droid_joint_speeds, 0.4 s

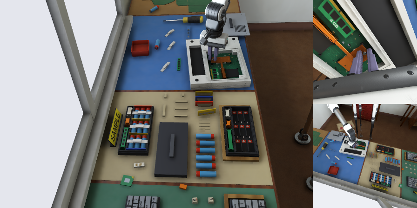R joints 40 110 -122 106 -77 55 166, 719 31 802, 0 0 -100, 94 -34 0, 13. Torso joints 638. Base. Camera 813 1228 1679, 11 -71 -69, -99 -7 -8

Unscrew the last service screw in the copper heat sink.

[0.00, 0.00, 0.00, 0.00, 0.00, 0.00, 0.00, 1.00, 0.000, 0.000, 0.000, 0.000]
